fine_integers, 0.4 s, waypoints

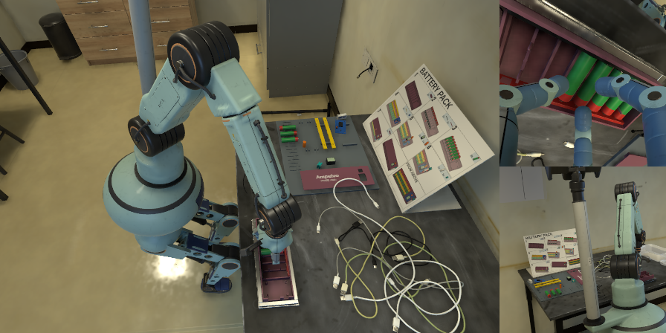R 265 -273 60, -2 17 -99, 0 99 17, 29, tips 0 -24 146, 19 12 146, -19 11 145. Base. Camera 213 -659 880, 1 64 -77, 100 -6 -5
26520,-27288,5978,42,-31074,-2667,2944,0,-2393,14628,1874,1162,14569,-1901,1143,14533,0,0,0

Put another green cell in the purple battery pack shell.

28203,-20916,10233,48,-31062,-2676,3134,0,-2429,14630,1958,1185,14585,-1986,1166,14549,0,17,0
